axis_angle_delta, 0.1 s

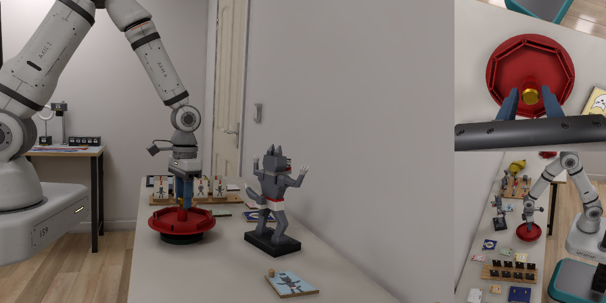R 444 143 99, 0 0 -100, -58 82 0, 38. Camera 579 -691 351, -3 99 -13, 100 3 5

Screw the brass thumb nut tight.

position: -0.1 -0.1 0.1; rotation: 0.00 0.00 1.00 18.3
